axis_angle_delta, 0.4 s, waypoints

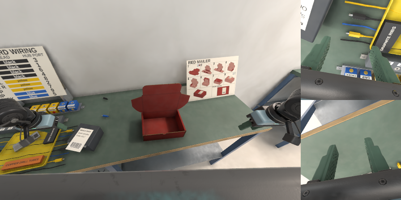R 336 -436 177, 21 1 -98, -1 100 1, 45. L 379 454 122, 27 3 -96, -13 99 0, 66. Base. Head -1 45. Camera 102 -2 589, 71 -2 -71, -2 -100 0

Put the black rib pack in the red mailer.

right position: 0.0 0.0 0.0
left position: 0.8 10.6 -2.1; rotation: 0.06 0.16 0.99 3.4
base: 0.0 0.0 0.0
head: -0.1 0.0
